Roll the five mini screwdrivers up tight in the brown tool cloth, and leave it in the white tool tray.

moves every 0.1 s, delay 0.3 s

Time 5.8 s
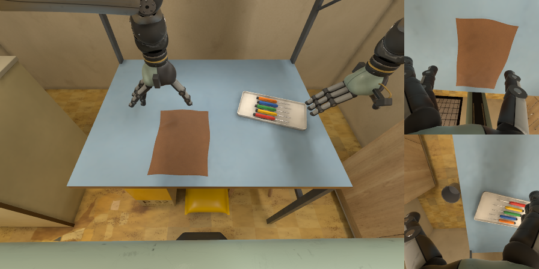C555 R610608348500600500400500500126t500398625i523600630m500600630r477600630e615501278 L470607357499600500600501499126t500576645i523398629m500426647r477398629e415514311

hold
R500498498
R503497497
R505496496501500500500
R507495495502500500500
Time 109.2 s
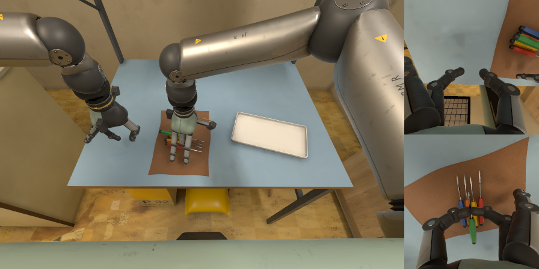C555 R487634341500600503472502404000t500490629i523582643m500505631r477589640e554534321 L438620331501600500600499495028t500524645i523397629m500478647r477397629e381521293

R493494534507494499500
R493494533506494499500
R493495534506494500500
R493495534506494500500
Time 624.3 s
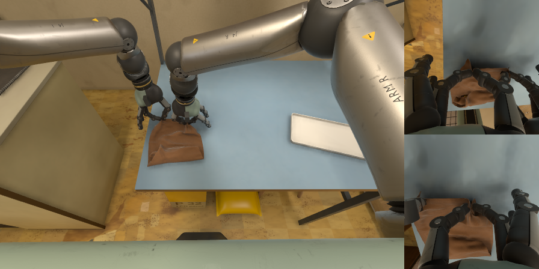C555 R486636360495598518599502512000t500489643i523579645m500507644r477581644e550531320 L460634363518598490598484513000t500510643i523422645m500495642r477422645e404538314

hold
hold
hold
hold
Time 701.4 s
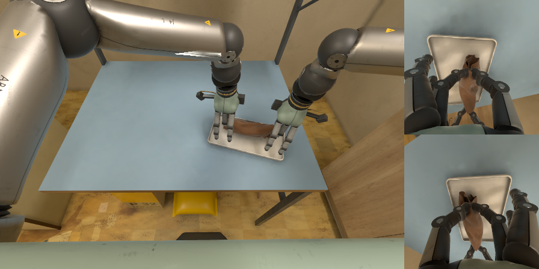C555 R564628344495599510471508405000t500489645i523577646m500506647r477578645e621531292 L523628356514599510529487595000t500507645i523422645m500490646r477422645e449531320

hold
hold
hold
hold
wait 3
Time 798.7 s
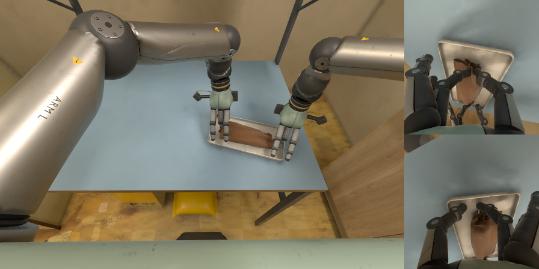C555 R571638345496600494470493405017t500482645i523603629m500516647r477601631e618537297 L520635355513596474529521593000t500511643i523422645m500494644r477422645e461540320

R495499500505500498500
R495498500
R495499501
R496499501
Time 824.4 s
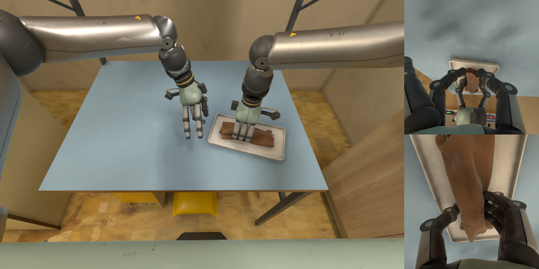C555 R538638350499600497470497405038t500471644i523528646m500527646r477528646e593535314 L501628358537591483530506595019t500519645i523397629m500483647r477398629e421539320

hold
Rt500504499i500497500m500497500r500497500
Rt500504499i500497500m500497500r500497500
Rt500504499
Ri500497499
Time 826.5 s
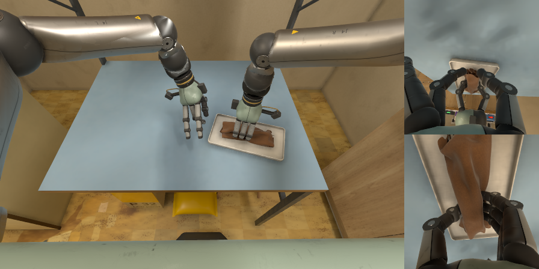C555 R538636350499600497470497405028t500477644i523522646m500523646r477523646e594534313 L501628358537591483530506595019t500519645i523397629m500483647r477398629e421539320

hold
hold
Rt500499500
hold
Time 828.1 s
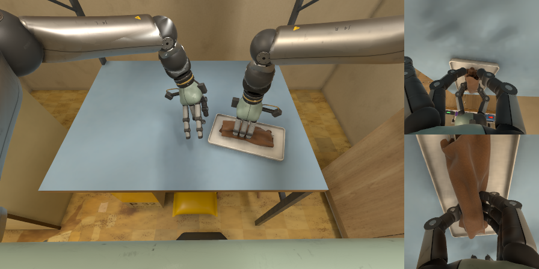C555 R537635350499600497470497405025t500479644i523521646m500521646r477521646e594534313 L501628358537591483530506595019t500519645i523397629m500483647r477398629e421539320

Rt500503499i500497500r500498500
Rt500503499r500498500
hold
Rm500498500
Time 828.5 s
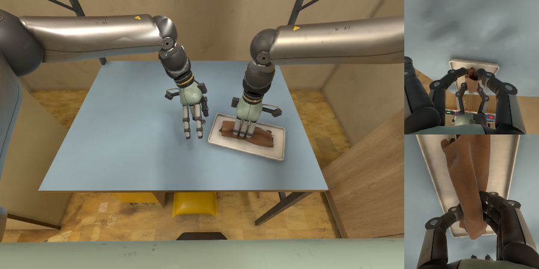C555 R537635350499600497470497405021t500481644i523519646m500519647r477519646e594534313 L501628358537591483530506595019t500519645i523397629m500483647r477398629e421539320

Rt500503500r500498500
R500498499i500499500m500498500
R500496499
R500495499t500503499i500498499
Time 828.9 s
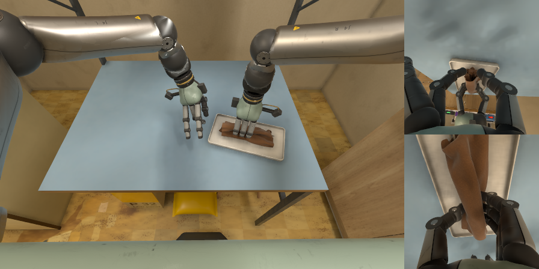C555 R537634350499600497470497405018t500482644i523517646m500518646r477518646e594534313 L501628358537591483530506595019t500519645i523397629m500483647r477398629e421539320

R499495499m500497500r500498500
R499495499i500498500
R500494499
R500494499t500501500
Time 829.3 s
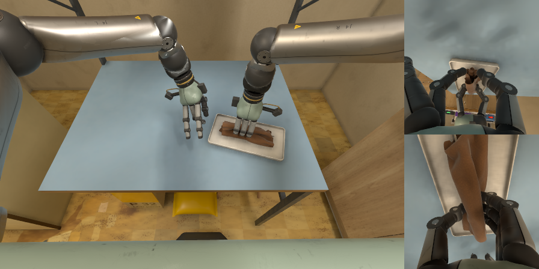C555 R538633350499600497470497405016t500484644i523517646m500517646r477516646e594533313 L501628358537591483530506595019t500519645i523397629m500483647r477398629e421539320

R500495499m500499500
Rt500500501
R500498499
hold
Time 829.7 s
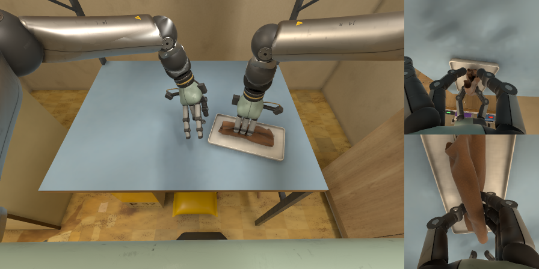C555 R537632350499600497470497405013t500484644i523515646m500515646r477515646e594532313 L501628358537591483530506595019t500519645i523397629m500483647r477398629e421539320

hold
hold
hold
Rt500503499i500498500m500498500r500498500
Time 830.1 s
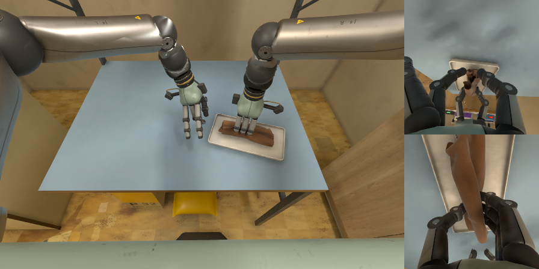C555 R537631350499600497470497405014t500484645i523515646m500515647r477515646e594532312 L501628358537591483530506595019t500519645i523397629m500483647r477398629e421539320

Rt500507498i500496499m500496499r500497499
Rt500510496i500494498m500494498r500495498
Rt500510496m500494498r500495498
Ri500495499r500496499
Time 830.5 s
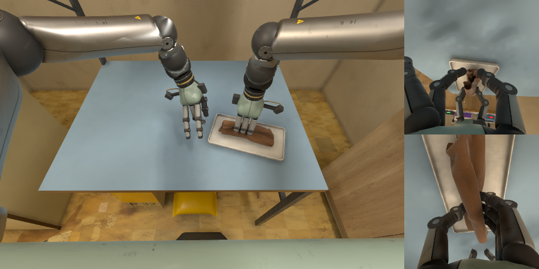C555 R537631350499600497470497405014t500484645i523515646m500515647r477515646e594532313 L501628358537591483530506595019t500519645i523397629m500483647r477398629e421539320

hold
Rm500496499
Rr500498500
Rt500505499i500497499
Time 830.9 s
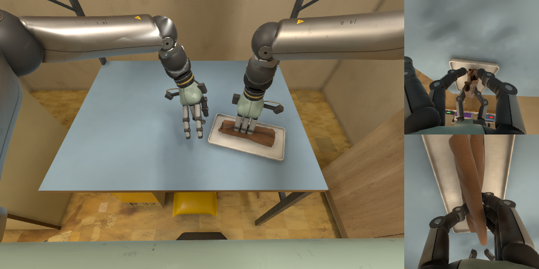C555 R537631350499600497470497405004t500490642i523511645m500512646r477511645e594532312 L501628358537591483530506595019t500519645i523397629m500483647r477398629e421539320

Rm500496499r500498500
hold
Rt500504499
Rt500501500i500498500m500497499r500500501
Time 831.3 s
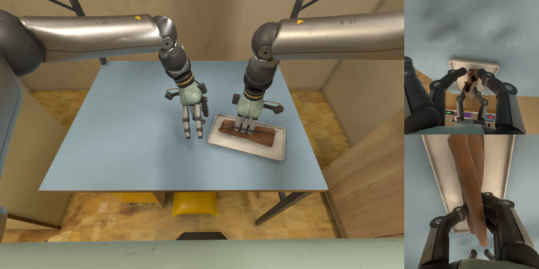C555 R537631350499600497470497405002t500491642i523510646m500511646r477510645e594532312 L501628358537591483530506595019t500519645i523397629m500483647r477398629e421539320

R499498498t500500501i500499500m500498499
R499496498m500498500
R499494497t500501500i500498500m500497500
R499494497t500502499r500499499
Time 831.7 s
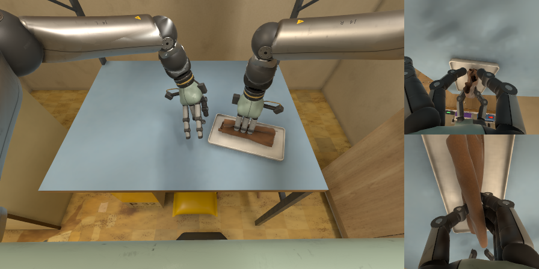C555 R537631350499600497470497405002t500491643i523510646m500511646r477509645e594532312 L501628358537591483530506595019t500519645i523397629m500483647r477398629e421539320

R499493497
R499492497t500503499i500497499m500497499r500498499
R499491496t500504499m500496499r500498500
R498490494t500505498i500496498m500495498
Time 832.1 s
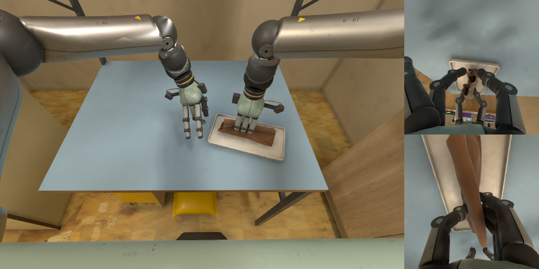C555 R537629350499600497470497405003t500490644i523510646m500511647r477509646e594531312 L501628358537591483530506595019t500519645i523397629m500483647r477398629e421539320

R498490494t500506497r500497499
R498490494t500507497i500495498m500494498r500497499e498490498
R498490494t500508497r500496499e496487498
R498490494t500508497r500497499e497486497
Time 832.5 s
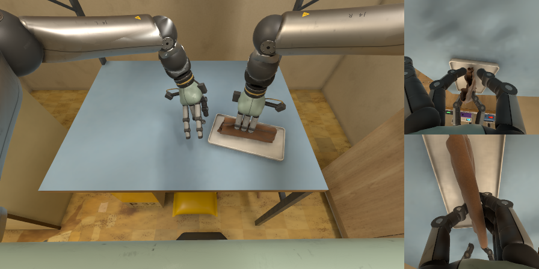C555 R537626348499600497470497405002t500491644i523509646m500510647r477508646e595529311 L501628358537591483530506595019t500519645i523397629m500483647r477398629e421539320

R498490493
R498490493
R499492496
hold
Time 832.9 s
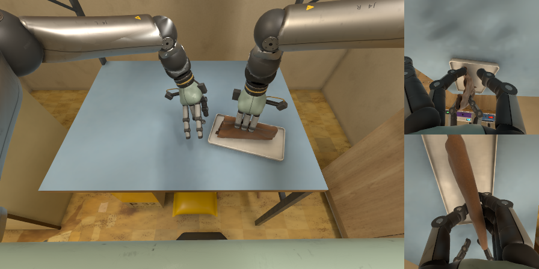C555 R536622346499600497470497405000t500492644i523509646m500510647r477506645e595524310 L501628358537591483530506595019t500519645i523397629m500483647r477398629e421539320

hold
R499499498
R499499498
hold
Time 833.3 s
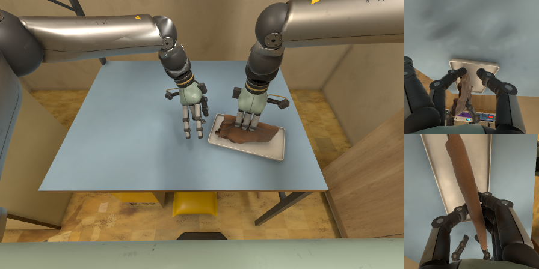C555 R536619345499600497470497405000t500492644i523509646m500510647r477506645e595522309 L501628358537591483530506595019t500519645i523397629m500483647r477398629e421539320

hold
hold
hold
hold
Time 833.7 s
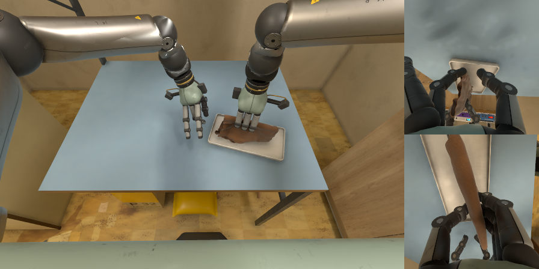C555 R536619344499600497470497405000t500492644i523509646m500510647r477506645e595522309 L501628358537591483530506595019t500519645i523397629m500483647r477398629e421539320

hold
hold
hold
hold
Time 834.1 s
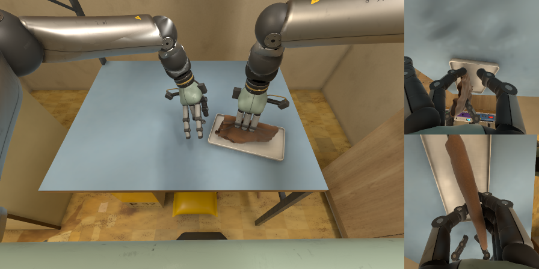C555 R536619344499600497470497405000t500492644i523509646m500510647r477506645e595522309 L501628358537591483530506595019t500519645i523397629m500483647r477398629e421539320

hold
hold
hold
hold
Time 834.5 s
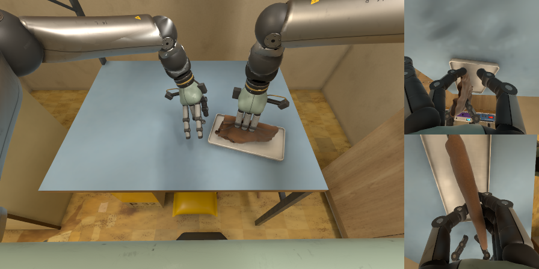C555 R536619344499600497470497405000t500492644i523509646m500510647r477506645e595522309 L501628358537591483530506595019t500519645i523397629m500483647r477398629e421539320

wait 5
L499501497t500502500m500498500
L498502496500500499500t500505500m500495500
L497502496t500509500m500491500
L497502495500500499500t500511500m500489500
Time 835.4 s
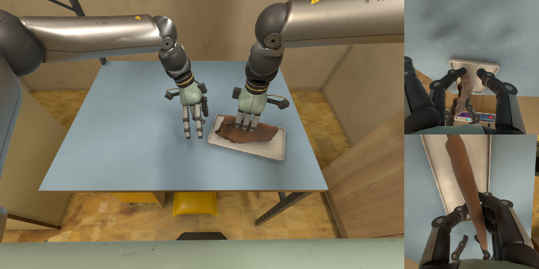C555 R536619344499600497470497405000t500492644i523509646m500510647r477506645e595522309 L501628358537591483530506595019t500519645i523397629m500483647r477398629e421539320

L498503495500500499500t500512500m500488500
L498503496500500498500
L498502496
L497502495499500499500
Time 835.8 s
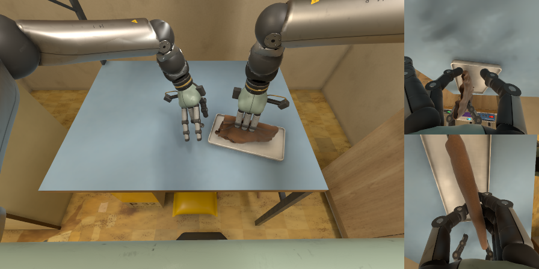C555 R536619344499600497470497405000t500492644i523509646m500510647r477506645e595522309 L501629356539591483530505595036t500527645i523397629m500474647r477398629e419540320

L498503495499500499500
L498503496500500499500
L498502496500500499500
L497502496500500499500
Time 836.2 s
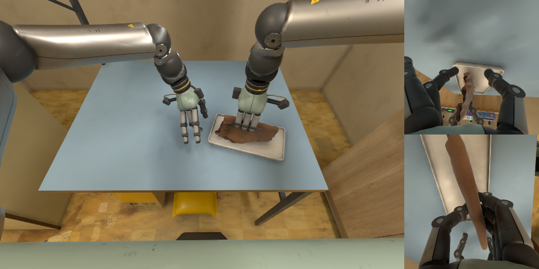C555 R536619344499600497470497405000t500492644i523509646m500510647r477506645e595522309 L500631355540590482530506595049t500534645i523397629m500467647r477398629e416542319

hold
hold
L500499499
hold
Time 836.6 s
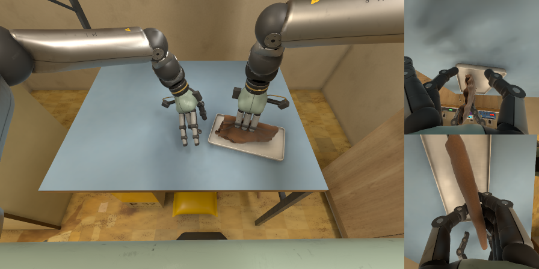C555 R536619344499600497470497405000t500492644i523509646m500510647r477506645e595522309 L499632354542589482530505595050t500534645i523397629m500467647r477398629e414543319

hold
hold
L500499499
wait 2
R500502499501500500500 L500499499
R500504499502500500500
R501505499502500499500
R501505500502500499500
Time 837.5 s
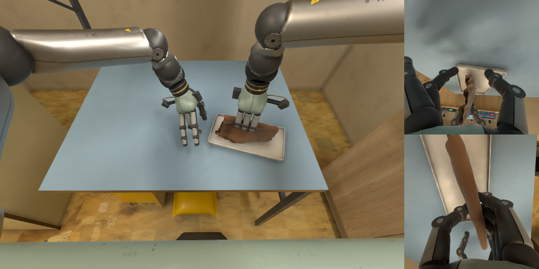C555 R536619344499600497470497405000t500492644i523509646m500510647r477506645e595522309 L499632354542589482530505595050t500534645i523397629m500467647r477398629e414543319

R501504503503500499500
R502504505503500499500
R503504507503500499500
R503503509504500499500
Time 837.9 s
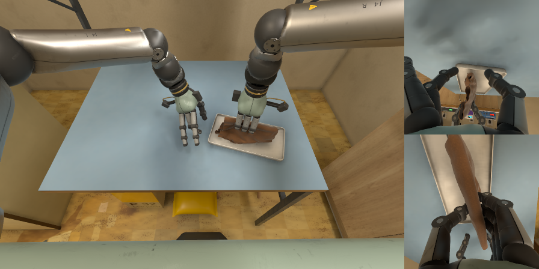C555 R536622345500600500470500405000t500492644i523509646m500510647r477506645e595523310 L499632354542589482530505595050t500534645i523397629m500467647r477398629e414543319

R503503509504500499500
R503504508503500499500
R503505507503500500500
R503505508503500500500
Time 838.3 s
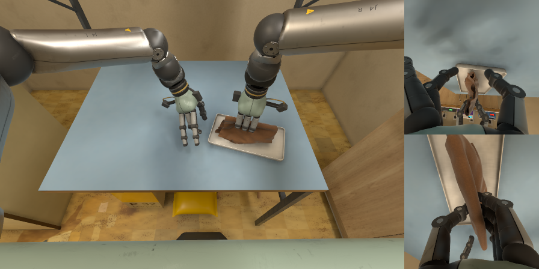C555 R537624348502600505470505405000t500492644i523509646m500510647r477506645e595524310 L499632354542589482530505595050t500534645i523397629m500467647r477398629e414543319

R503505508502500499500
R502505508502500499500
R502506507502500499500
R503505506502500499500
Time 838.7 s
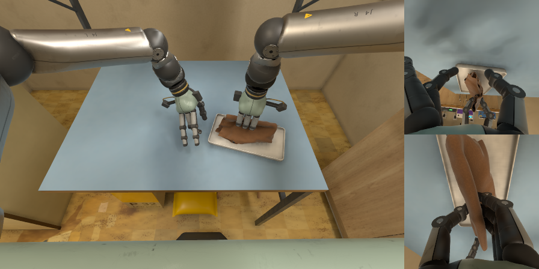C555 R538626352502600508470509405000t500492643i523509646m500510647r477506645e595526310 L499632354542589482530505595050t500534645i523397629m500467647r477398629e414543319

R502502504502500500500
hold
hold
hold
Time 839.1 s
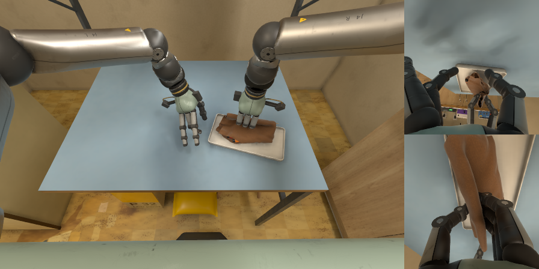C555 R540629356504599511470512405000t500492643i523509646m500510647r477506645e594527311 L499632354542589482530505595050t500534645i523397629m500467647r477398629e414543319

hold
hold
hold
hold
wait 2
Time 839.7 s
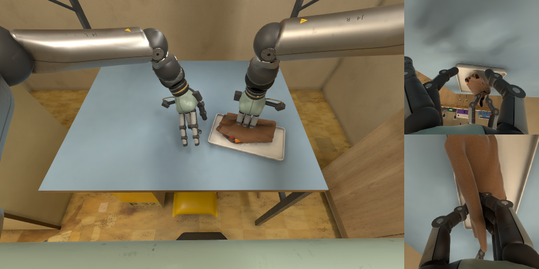C555 R540629356504599512470513405000t500492643i523509646m500510647r477506645e594527311 L499632354542589482530505595050t500534645i523397629m500467647r477398629e414543319

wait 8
R500501499499500500500
R500503498498500500500
R499504498498500500500
R499504499498500501500
R500504499498500501500
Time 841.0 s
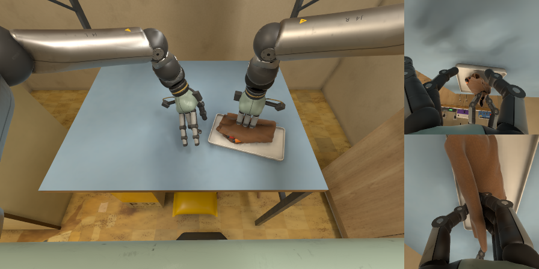C555 R540630356504599511470512405000t500492643i523509646m500510647r477506645e594528311 L499632354542589482530505595050t500534645i523397629m500467647r477398629e414543319

R500505498498500501500
R499505498498500501500
R499504498498500500500
R500503498498500500500
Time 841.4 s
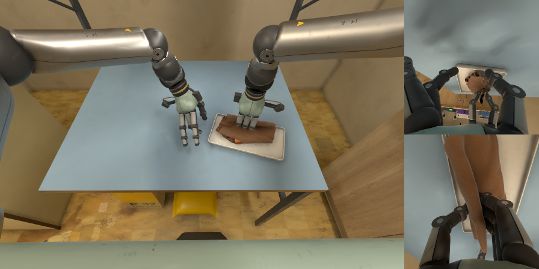C555 R540632356502600508470508405000t500492643i523509646m500510647r477506645e594529312 L499632354542589482530505595050t500534645i523397629m500467647r477398629e414543319

R500503498e496501502
R500503498499500501500e496501502
R499502498498500501500
R500503498
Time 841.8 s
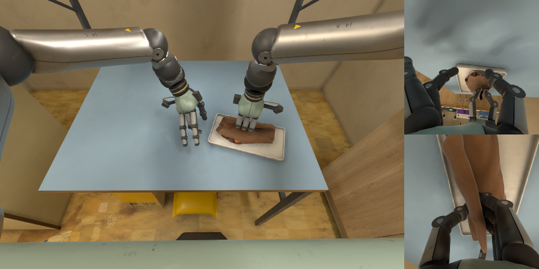C555 R540634356502600505470505405000t500492643i523509646m500510647r477506645e593531313 L499632354542589482530505595050t500534645i523397629m500467647r477398629e414543319

R500503499499500500500
R500503499499500500500
hold
R499500498
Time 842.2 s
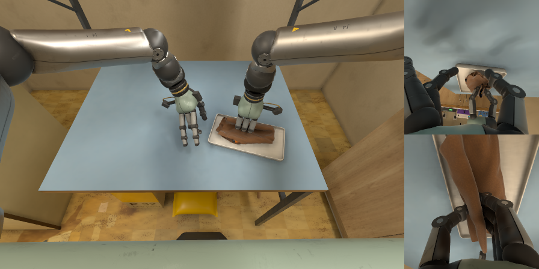C555 R540636355501600503470503405000t500492643i523509646m500510647r477506645e593531313 L499632354542589482530505595050t500534645i523397629m500467647r477398629e414543319

hold
hold
hold
Rt500502498i500499499m500498498r500502500
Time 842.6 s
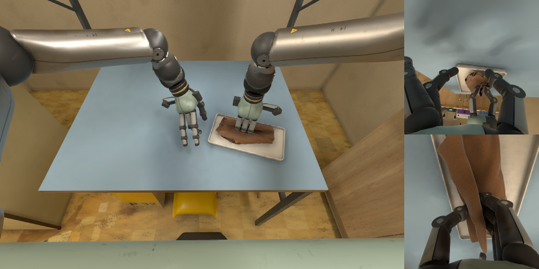C555 R540637355501600502470502405000t500492643i523509646m500510647r477506645e592532313 L499632354542589482530505595050t500534645i523397629m500467647r477398629e414543319

Rt500492500i500506500m500505499r500510501
Rt500486502i500511501m500510500r500514502
Rt500485502i500512501m500511501r500513502
Ri500508501m500508501r500508501
Rt500495500i500505500
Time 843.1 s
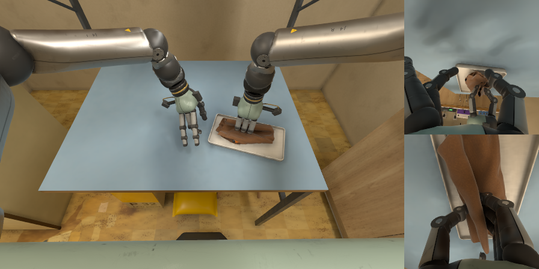C555 R540637355501600502470502405004t500490643i523511646m500512646r477510645e592532313 L499632354542589482530505595050t500534645i523397629m500467647r477398629e414543319

Rt500498500i500503500
Ri500503500
hold
hold
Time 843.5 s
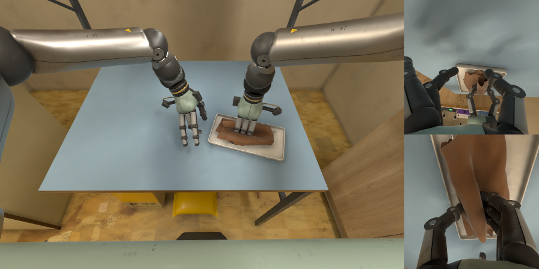C555 R540637355501600502470502405025t500478645i523520647m500521647r477520647e592532313 L499632354542589482530505595050t500534645i523397629m500467647r477398629e414543319

hold
hold
hold
R500499498t500496500i500504500m500503500r500504500
R500498497t500494500i500507500m500506500r500506500
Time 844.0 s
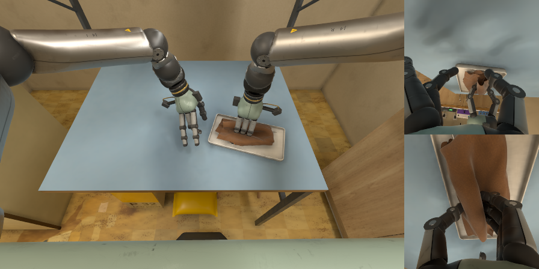C555 R540637355501600502470502405026t500477645i523522646m500521647r477521647e592532313 L499632354542589482530505595050t500534645i523397629m500467647r477398629e414543319

R499497497i500508500
R499497497
R499495497i500504500
R500493498
R500491499i500499500
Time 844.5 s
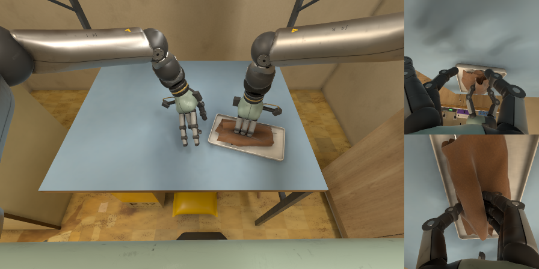C555 R539636355501600502470502405034t500473645i523527646m500525647r477525647e592532313 L499632354542589482530505595050t500534645i523397629m500467647r477398629e414543319

R500491499i500497500
R499490499
R500489498
R501486498
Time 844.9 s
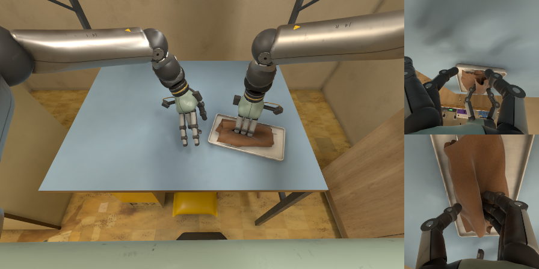C555 R539634354501600502470502405038t500472645i523530646m500527647r477527647e593530313 L499632354542589482530505595050t500534645i523397629m500467647r477398629e414543319

R503483498
R504483497
R506484495499500501500
R513488490499500502500
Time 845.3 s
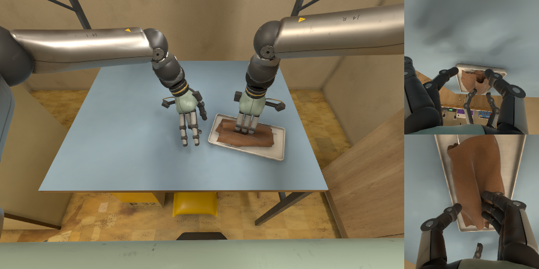C555 R540629354501600502470502405038t500472645i523527646m500527647r477527647e594528312 L499632354542589482530505595050t500534645i523397629m500467647r477398629e414543319

R521491484499500502500
R525494481499500502500
R526494481499500503500e527499481
R526495481498500503500e527498479
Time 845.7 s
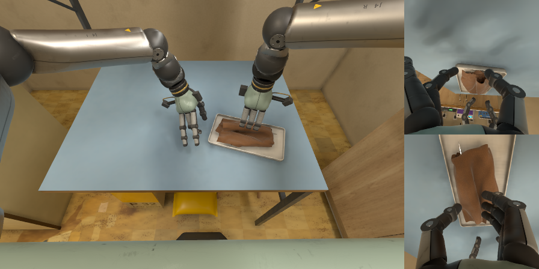C555 R542623353500600501470501405038t500472645i523527646m500527647r477527647e599525308 L499632354542589482530505595050t500534645i523397629m500467647r477398629e414543319

R525494482498500503500
R524494482499500503500
R523495483499500502500
R515497488499500501500
